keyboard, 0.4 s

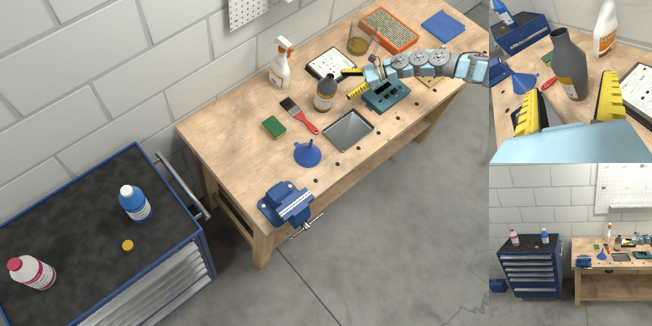R 398 1333 1035, -90 42 -8, -9 0 100, 92. Base. Camera 1396, -1 89 45, 100 1 0

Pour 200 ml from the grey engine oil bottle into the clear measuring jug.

> d16 r21 w1
